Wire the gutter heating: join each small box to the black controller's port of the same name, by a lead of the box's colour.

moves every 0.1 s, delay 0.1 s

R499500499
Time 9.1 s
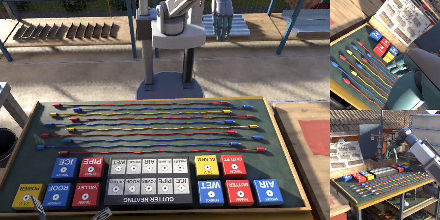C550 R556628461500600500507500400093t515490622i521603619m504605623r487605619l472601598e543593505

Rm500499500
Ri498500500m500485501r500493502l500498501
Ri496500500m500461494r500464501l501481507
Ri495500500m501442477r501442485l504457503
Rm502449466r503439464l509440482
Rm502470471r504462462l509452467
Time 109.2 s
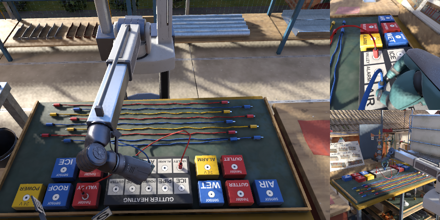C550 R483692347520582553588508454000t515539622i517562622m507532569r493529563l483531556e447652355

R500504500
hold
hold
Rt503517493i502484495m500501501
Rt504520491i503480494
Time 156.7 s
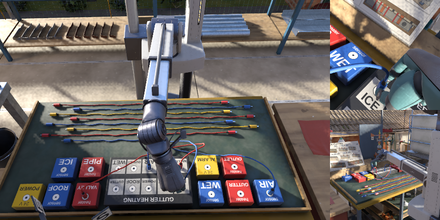C550 R513694329525596511528504404000t517539621i516561622m507533571r492529565l483531557e489648373

R499509500497500499500t503535477m500500499r500500498l501500500
R499511500497500500500
R499512500497501500500
R499513500498503499500t503533480i508460480
R500513500499509500500
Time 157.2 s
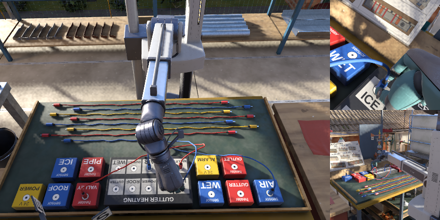C550 R512696329528596505527498404000t519540620i516561622m507533570r492529564l483531557e488652377

R500510500500515501500
R501510501500517500500
R501510500500518500500
R501511500501518501500
R501511500501516501500
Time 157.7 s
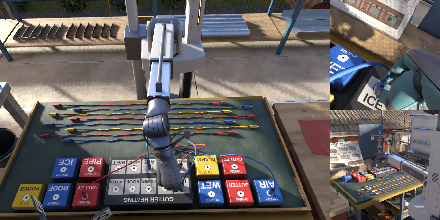C550 R512696329529596496499496400000t519540620i516561622m507533570r492529564l483531557e495652384

R501511500501510501500
hold
hold
R500506499
R500501499
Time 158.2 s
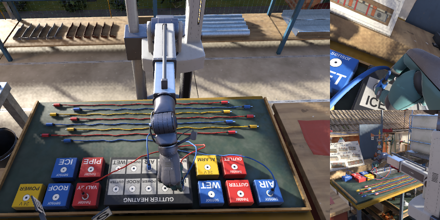C550 R512696329527596493487496401000t519540620i516561622m507533570r492529564l483531557e498652385

R500499499
R500498500
R500498500
hold
hold
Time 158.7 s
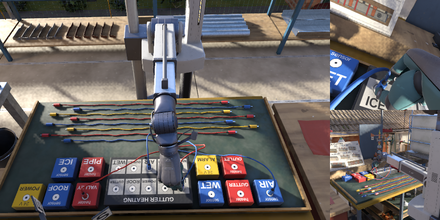C550 R512696329527596494487497401000t518539621i516561622m507533570r492529564l483531557e498651385

R500500500t501519491i503479493r500500499
Rt501500500i501500500r500500501l501500500
Rt500499500i500501500r499500500l499500500
R498499500r500500499l499500500
R492490501t500500499i500499500r500500499l501500500
R484479502t500499499i500500501l501500500
